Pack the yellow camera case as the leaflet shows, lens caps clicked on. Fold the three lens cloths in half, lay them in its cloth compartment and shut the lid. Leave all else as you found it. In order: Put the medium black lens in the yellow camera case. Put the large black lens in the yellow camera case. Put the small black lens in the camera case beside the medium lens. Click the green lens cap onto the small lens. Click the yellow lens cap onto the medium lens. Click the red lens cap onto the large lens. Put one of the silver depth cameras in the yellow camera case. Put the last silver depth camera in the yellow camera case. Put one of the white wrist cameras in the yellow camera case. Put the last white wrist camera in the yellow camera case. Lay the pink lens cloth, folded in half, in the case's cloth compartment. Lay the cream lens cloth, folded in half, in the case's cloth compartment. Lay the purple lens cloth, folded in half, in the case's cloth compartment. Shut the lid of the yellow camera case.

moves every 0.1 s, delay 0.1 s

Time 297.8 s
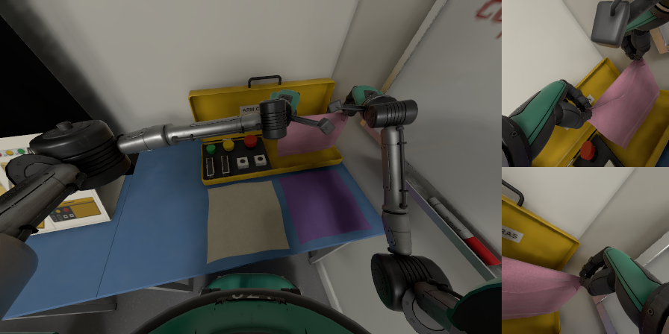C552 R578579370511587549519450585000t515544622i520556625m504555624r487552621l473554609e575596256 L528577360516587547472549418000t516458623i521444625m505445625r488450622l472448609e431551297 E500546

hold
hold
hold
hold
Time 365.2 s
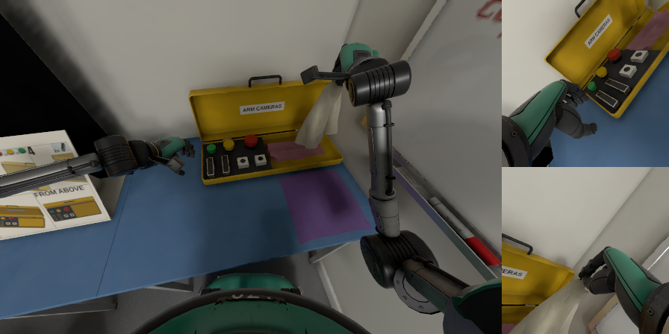C552 R557551366514577563517436575000t509550620i520553626m504562626r488550622l473552609e572592265 L448601333504599517477517404051t515486625i521420626m504420625r487420622l472418609e376541249 E500546

hold
hold
hold
hold
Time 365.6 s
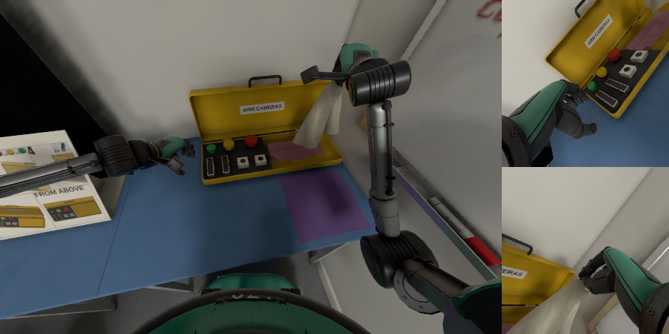C552 R557551366514576563517436575000t509550620i520553626m504562626r488550622l473552609e572592265 L448601333504599517477517404051t515486625i521420626m504420625r487420622l472418609e376541249 E500546

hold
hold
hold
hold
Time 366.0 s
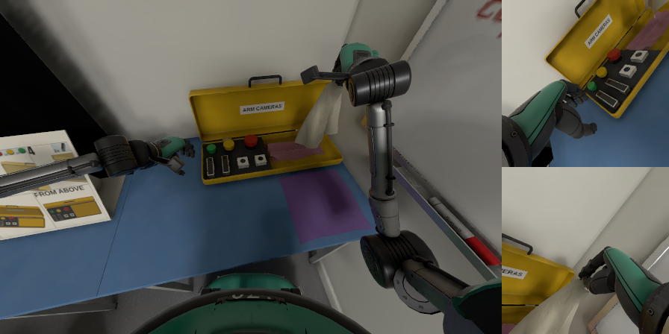C552 R557551366514577563517436575000t509550620i520553626m504562626r488550622l473552609e572592265 L448601333504599517477517404051t515486625i521420626m504420625r487420622l472418609e376541249 E500546

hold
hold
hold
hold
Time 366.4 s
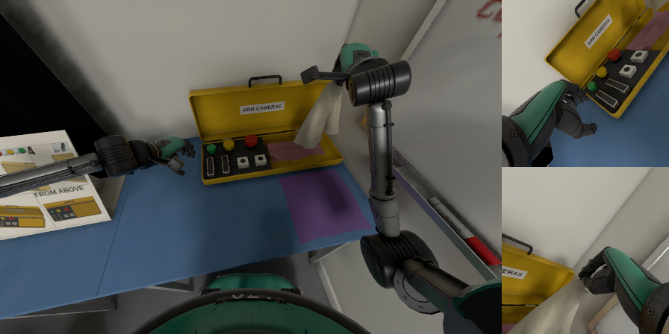C552 R557551366514577563517436575000t509550620i520553626m504562626r488550622l473552609e572592265 L448601333504599517477517404051t515486625i521420626m504420625r487420622l472418609e376541249 E500546

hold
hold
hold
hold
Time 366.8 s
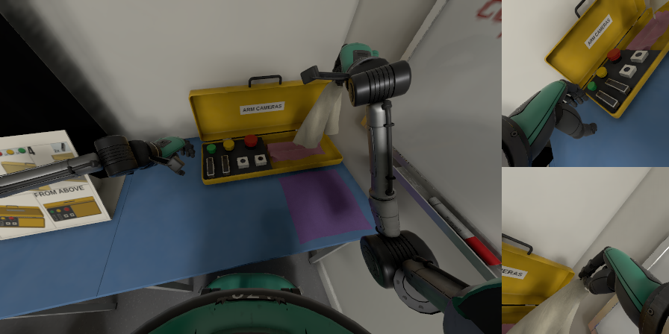C552 R557551366514577563517436575000t509550620i520553626m504562626r488550622l473552609e572592265 L448601333504599517477517404051t515486625i521420626m504420625r487420622l472418609e376541249 E500546

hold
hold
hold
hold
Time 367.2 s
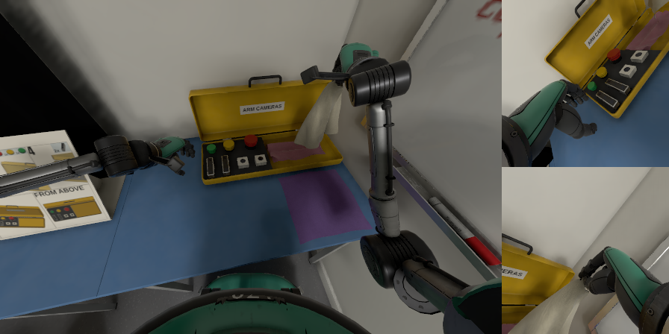C552 R557551366514577563517436575000t509550620i520553626m504562626r488550622l473552609e572592265 L448601333504599517477517404051t515486625i521420626m504420625r487420622l472418609e376541249 E500546

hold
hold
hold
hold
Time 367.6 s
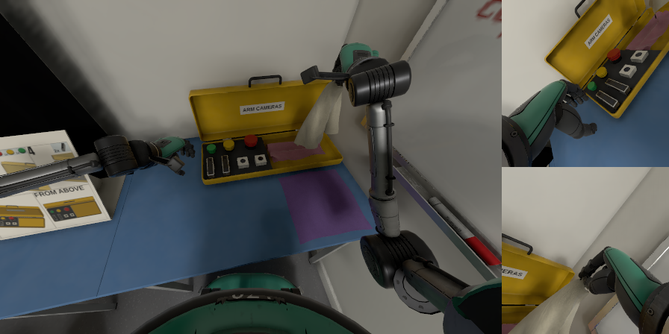C552 R557551366514577563517436575000t509550620i520553626m504562626r488550622l473552609e572592265 L448601333504599517477517404051t515486625i521420626m504420625r487420622l472418609e376541249 E500546

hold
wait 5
B499501500
B495505500
B488511500
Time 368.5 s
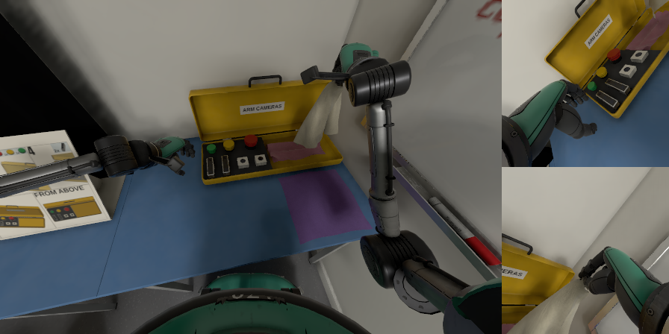C552 R557551366514577563517436575000t509550620i520553626m504562626r488550622l473552609e572592265 L448601333504599517477517404051t515486625i521420626m504420625r487420622l472418609e376541249 E500546

B481516500
B476521500
B471525500
B467529500
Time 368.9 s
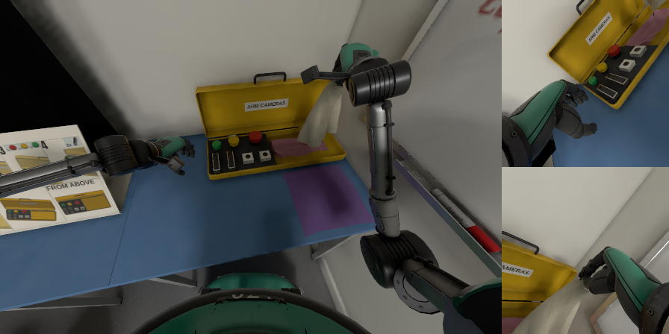C552 R557551366514577563517436575000t509550620i520553626m504562626r488550622l473552609e572592265 L448601333504599517477517404051t515486625i521420626m504420625r487420622l472418609e376541249 E500546

B463532500
B461535500
B460536500
B460536500
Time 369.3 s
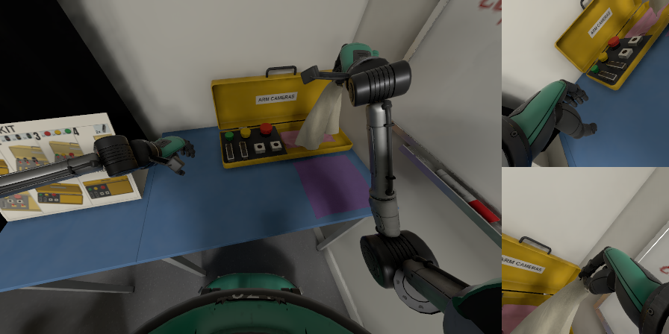C552 R557551366514577563517436575000t509550620i520553626m504562626r488550622l473552609e571592265 L448601333504599517477517404051t515486625i521420626m504420625r487420622l472418609e376541249 E500546

R500500500 B460534500
B462532500
B466530500
B470527500
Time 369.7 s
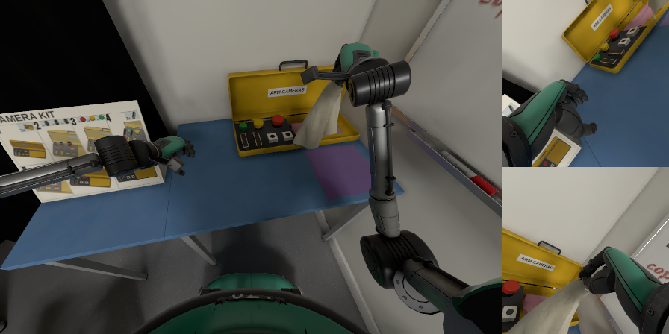C552 R557551366514576563516436575000t509550620i520553626m504562626r488550622l473552609e572592265 L448601333504598517477517404051t515486625i521420626m504420625r487420622l472418609e376541249 E500546

B474523500
B480518500
L502500501500500500500 B487512500
B493506500
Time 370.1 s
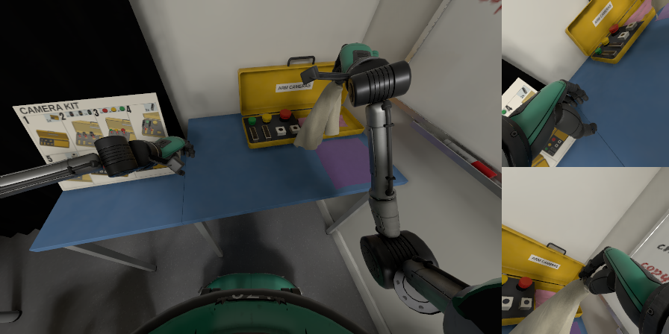C552 R557551366514576563516435575000t509550620i520553626m504562626r488550622l473552609e572592266 L448601333504598517477517404051t515486625i521420626m504420625r487420622l472418609e376541250 E500546

L502500502
hold
hold
hold
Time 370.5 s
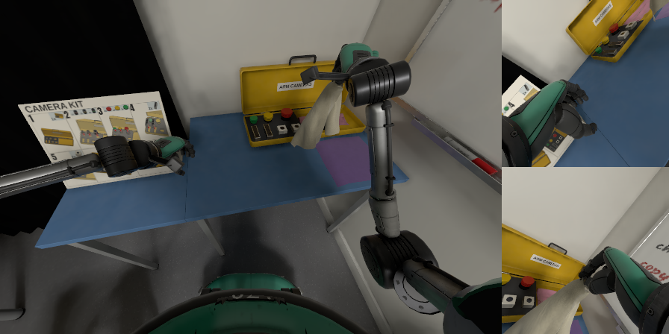C552 R557551366514577563517436575000t509550620i520553626m504562626r488550622l473552609e572592265 L448601333504598517477517404051t515486625i521420626m504420625r487420622l472418609e376541249 E500546

hold
hold
hold
hold
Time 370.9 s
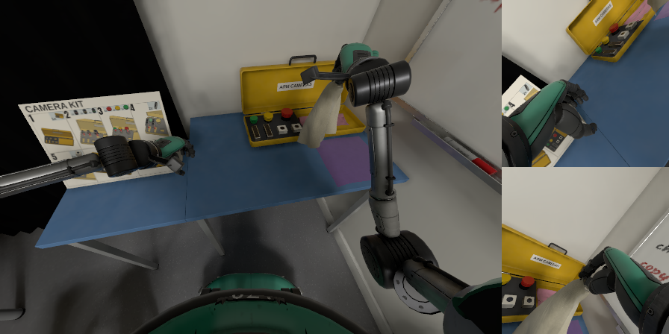C552 R557551366514576563517436575000t509550620i520553626m504562626r488550622l473552609e572592265 L448601333504598517477517404051t515486625i521420626m504420625r487420622l472418609e376541249 E500546

hold
hold
hold
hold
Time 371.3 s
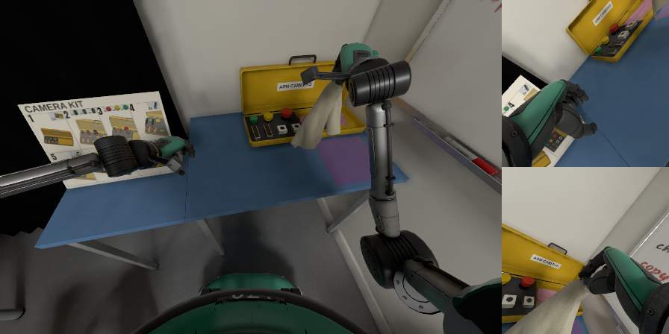C552 R557551366514576563517436575000t509550620i520553626m504562626r488550622l473552609e572592265 L448601333504598517477517404051t515486625i521420626m504420625r487420622l472418609e376541249 E500546

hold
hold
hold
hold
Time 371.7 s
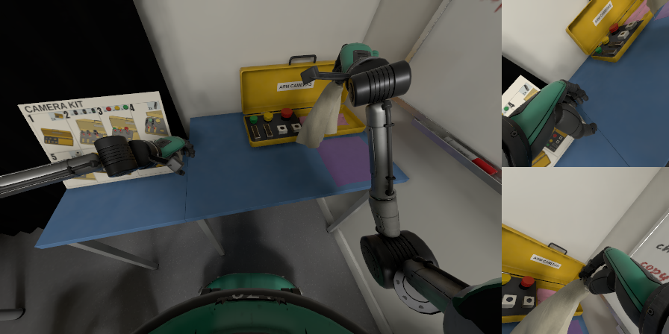C552 R557551366514577563517436575000t509550620i520553626m504562626r488550622l473552609e572592265 L448601333504598517477517404051t515486625i521420626m504420625r487420622l472418609e376541249 E500546

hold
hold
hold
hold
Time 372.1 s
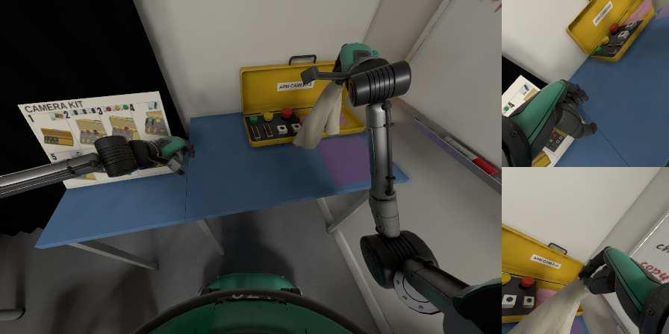C552 R557551366514577563517436575000t509550620i520553626m504562626r488550622l473552609e572592265 L448601333504598517477517404051t515486625i521420626m504420625r487420622l472418609e376541249 E500546

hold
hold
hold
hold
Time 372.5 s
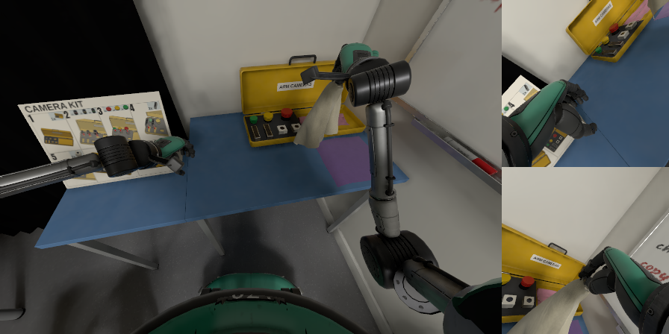C552 R557551366514576563517436575000t509550620i520553626m504562626r488550622l473552609e572592265 L448601333504598517477517404051t515486625i521420626m504420625r487420622l472418609e376541249 E500546

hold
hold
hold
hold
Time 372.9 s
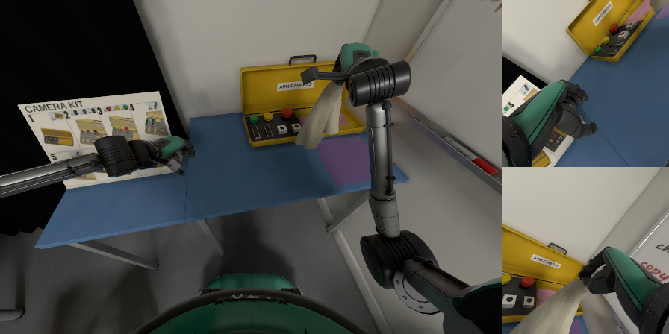C552 R557551366514577563517436575000t509550620i520553626m504562626r488550622l473552609e572592265 L448601333504598517477517404051t515486625i521420626m504420625r487420622l472418609e376541249 E500546

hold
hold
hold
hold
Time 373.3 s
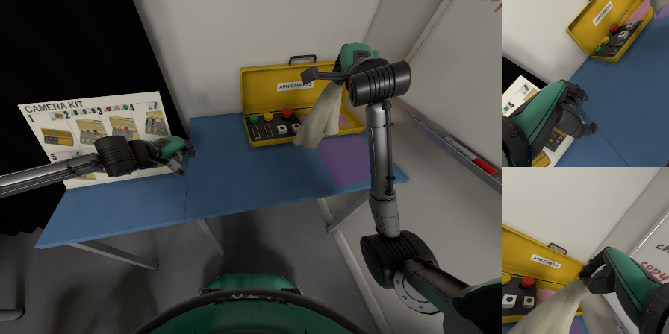C552 R557551366514577563517436575000t509550620i520553626m504562626r488550622l473552609e572592265 L448601333504598517477517404051t515486625i521420626m504420625r487420622l472418609e376541249 E500546

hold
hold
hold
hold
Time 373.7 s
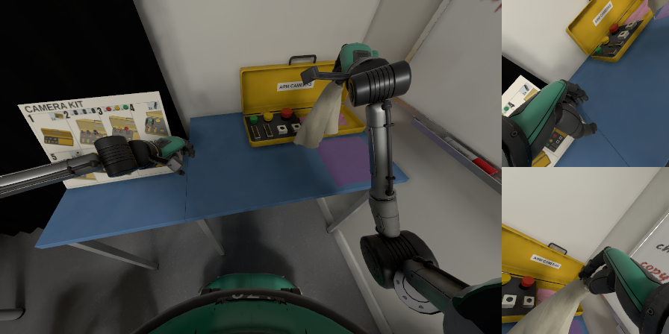C552 R557551366514577563517436575000t509550620i520553626m504562626r488550622l473552609e572592265 L448601333504598517477517404051t515486625i521420626m504420625r487420622l472418609e376541249 E500546

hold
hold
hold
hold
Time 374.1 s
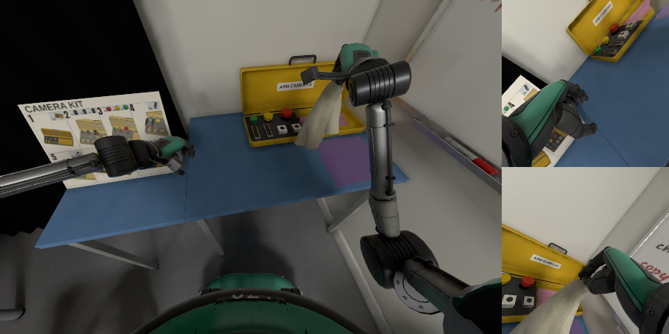C552 R557551366514577563517436575000t509550620i520553626m504562626r488550622l473552609e572592265 L448601333504598517477517404051t515486625i521420626m504420625r487420622l472418609e376541249 E500546

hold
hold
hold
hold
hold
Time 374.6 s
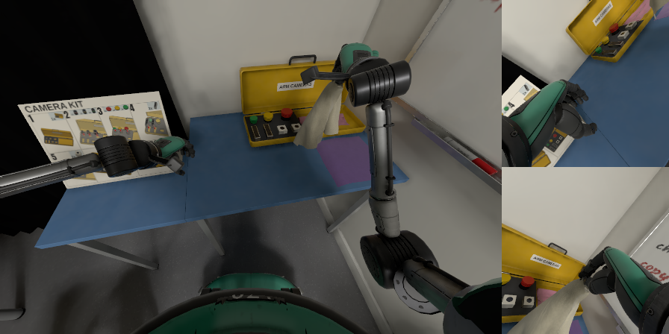C552 R557551366514577563517436575000t509550620i520553626m504562626r488550622l473552609e572592265 L448601333504598517477517404051t515486625i521420626m504420625r487420622l472418609e376541249 E500546

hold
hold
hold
R488501490500501500500
R476502480501502500500
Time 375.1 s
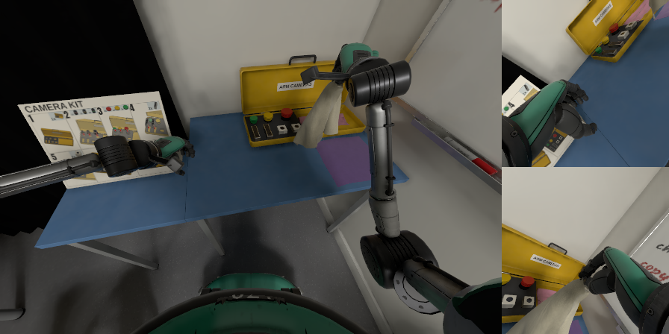C552 R557551366514577563517436575000t509550620i520553626m504562626r488550622l473552609e572592265 L448601333504598517477517404051t515486625i521420626m504420625r487420622l472418609e376541249 E500546

R470503475501503500500e498504494
R470503475e502501497
R471503476500502500500e496502497
R472503477500502500500e496501500
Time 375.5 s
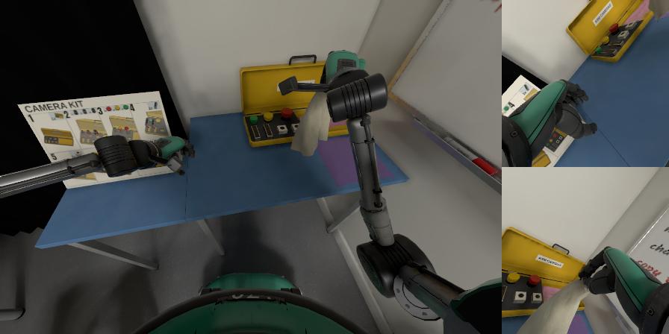C552 R546552357516576563519435573000t509550620i520553626m504562626r488550622l473552609e570594263 L448601333504598517477517404051t515486625i521420626m504420625r487420622l472418609e376541249 E500546

R472503477500503500500e500498503
R473504478500503500500e496500503
R475505480e490501501
R476506482499502500500e492500504
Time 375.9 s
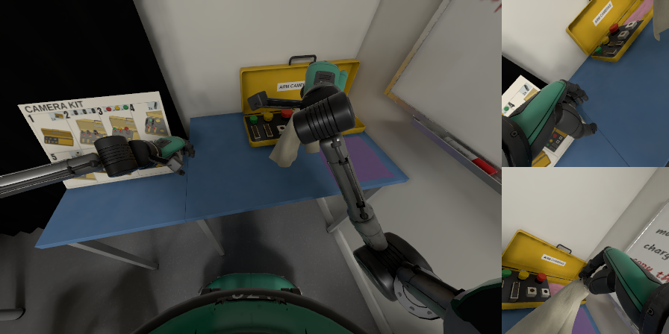C552 R533554346519575563522434572000t509550620i520553626m504562626r488550622l473552609e567594263 L448601333504598517477517404051t515486625i521420626m504420625r487420622l472418609e376541249 E500546

R478505484499503500500e496496508
R480506485e494497506
R480506485499502500500e489500502
R480506485499502501500e485502501
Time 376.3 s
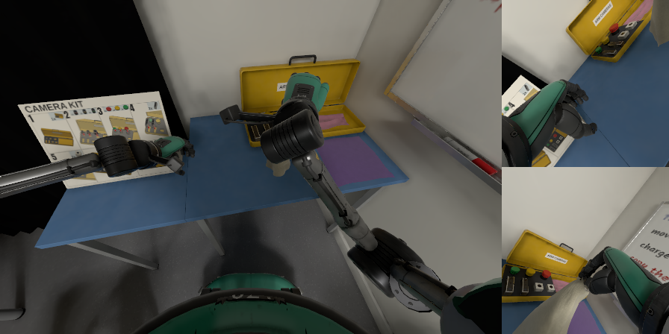C552 R525556340521575562524434572000t509550620i520553626m504562626r488550622l473552609e566593264 L448601333504598517477517404051t515486625i521420626m504420625r487420622l472418609e376541249 E500546

R480506485499503501500e483502499
R482507486e481505495
R488503491499501500500e486504494
hold
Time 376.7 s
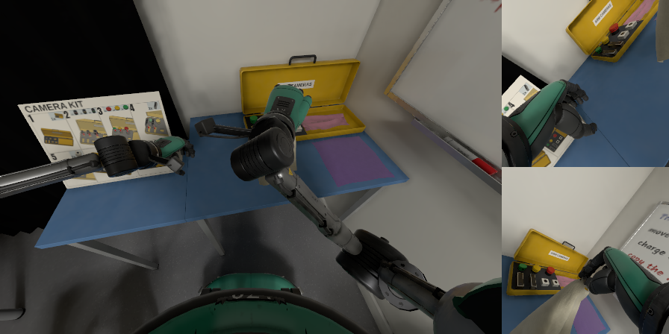C552 R516559333522576561527435571000t509550620i520553626m504562626r488550622l473552609e558595263 L448601333504598517477517404051t515486625i521420626m504420625r487420622l472418609e376541249 E500546

hold
hold
hold
R500500500
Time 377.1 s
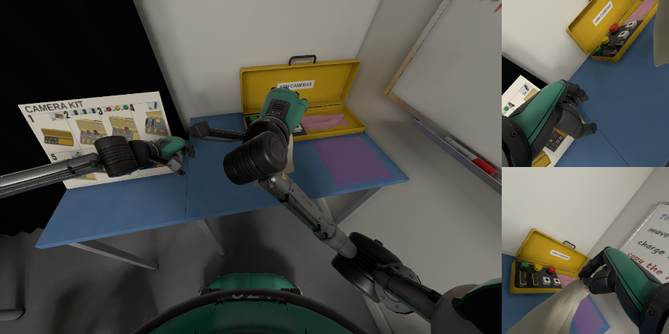C552 R516559333523577560527436572000t509550620i520553626m504562626r488550622l473552609e557595263 L448601333504598517477517404051t515486625i521420626m504420625r487420622l472418609e376541249 E500546

hold
hold
hold
hold
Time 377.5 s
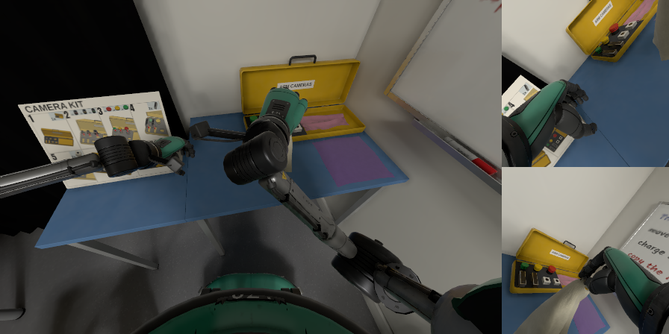C552 R516559333523577560527436572000t509550620i520553626m504562626r488550622l473552609e558595263 L448601333504598517477517404051t515486625i521420626m504420625r487420622l472418609e376541249 E500546

hold
hold
hold
hold
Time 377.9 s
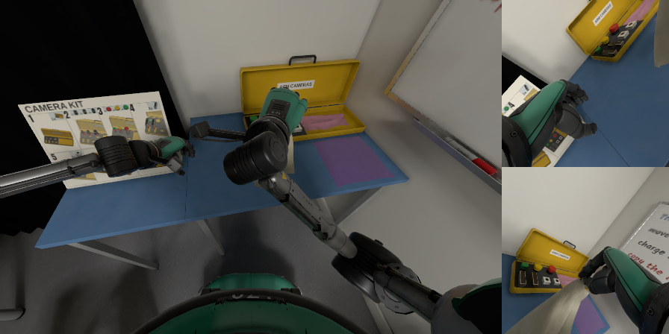C552 R516559333523577560527436572000t509550620i520553626m504562626r488550622l473552609e558595263 L448601333504598517477517404051t515486625i521420626m504420625r487420622l472418609e376541249 E500546

hold
hold
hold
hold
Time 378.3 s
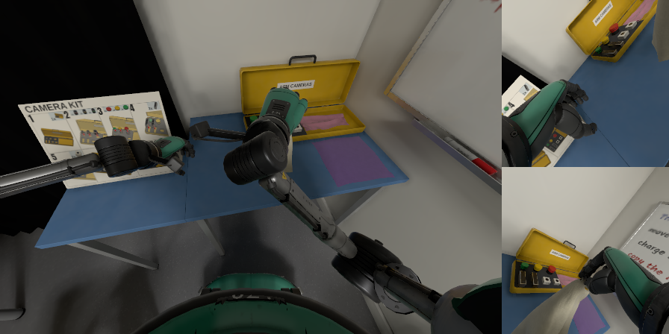C552 R516559333523577560527436572000t509550620i520553626m504562626r488550622l473552609e558595263 L448601333504598517477517404051t515486625i521420626m504420625r487420622l472418609e376541249 E500546

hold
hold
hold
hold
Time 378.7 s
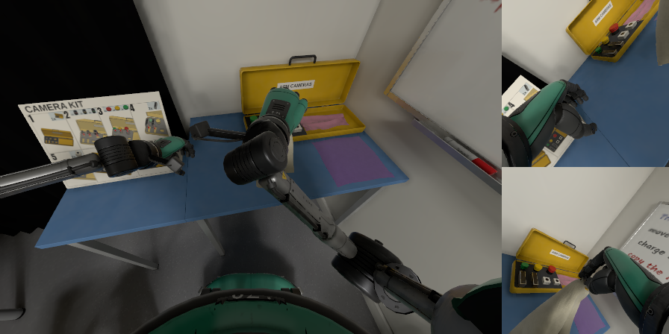C552 R516559333523577560527436572000t509550620i520553626m504562626r488550622l473552609e558595263 L448601333504598517477517404051t515486625i521420626m504420625r487420622l472418609e376541249 E500546

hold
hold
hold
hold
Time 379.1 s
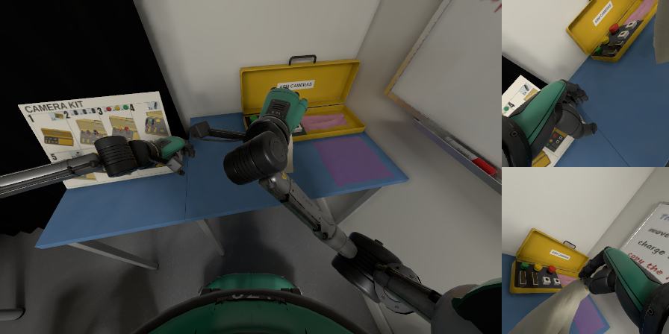C552 R516559333523577560527436572000t509550620i520553626m504562626r488550622l473552609e558595263 L448601333504598517477517404051t515486625i521420626m504420625r487420622l472418609e376541249 E500546

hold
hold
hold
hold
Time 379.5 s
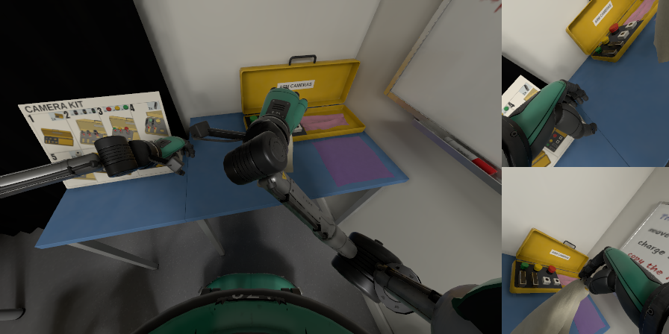C552 R516559333523577560527436572000t509550620i520553626m504562626r488550622l473552609e558595263 L448601333504598517477517404051t515486625i521420626m504420625r487420622l472418609e376541249 E500546

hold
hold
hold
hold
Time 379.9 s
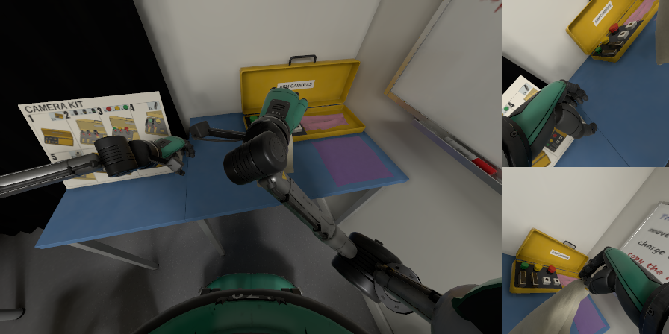C552 R516559333523577560527436572000t509550620i520553626m504562626r488550622l473552609e558595263 L448601333504598517477517404051t515486625i521420626m504420625r487420622l472418609e376541249 E500546

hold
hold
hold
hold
